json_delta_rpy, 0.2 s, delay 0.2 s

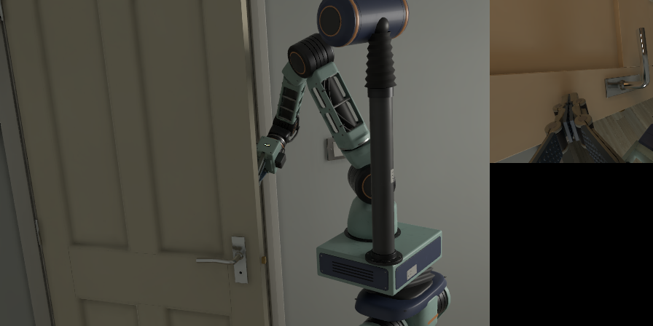R 347 140 1113, -9 81 -58, 37 -51 -78, 0. Camera -800 1401 1656, 65 -72 -25, -75 -66 -7

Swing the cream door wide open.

{"arm": {"position": {"x": -15.1, "y": 46.9, "z": 0.0}, "rotation": {"roll": 1.2, "pitch": 1.9, "yaw": 2.7}, "grip": 0.01}}
